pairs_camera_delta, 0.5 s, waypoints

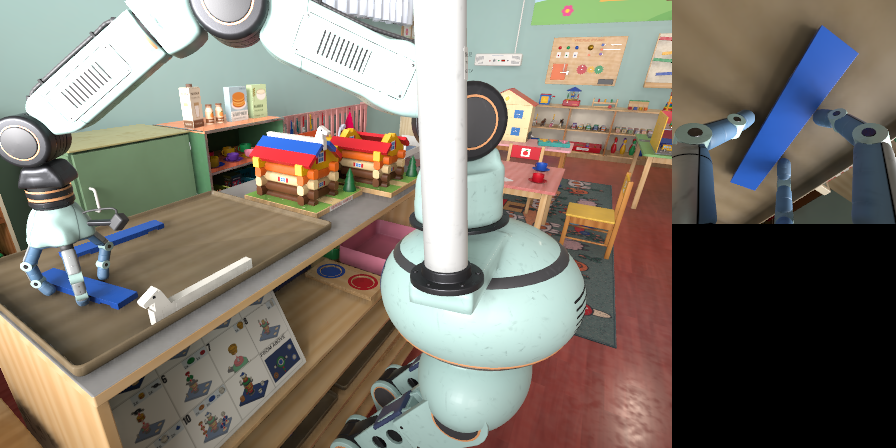R -443 106 650, -1 92 39, -37 36 -86, 75, tips 0 -45 146, 40 22 146, -39 23 146. Base. Camera 1197, 1 -92 -40

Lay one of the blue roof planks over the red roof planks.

position x=+0 y=-2 z=-1 rotation rx=+0.0 ry=+0.7 rz=+0.3 grip=-2 thumb thumb_x=+0 thumb_y=+4 thumb_z=+1 index index_x=-5 index_y=-1 index_z=+1 middle middle_x=+4 middle_y=-2 middle_z=+1 | base forward=+0 left=-1 turn_left=+0.0
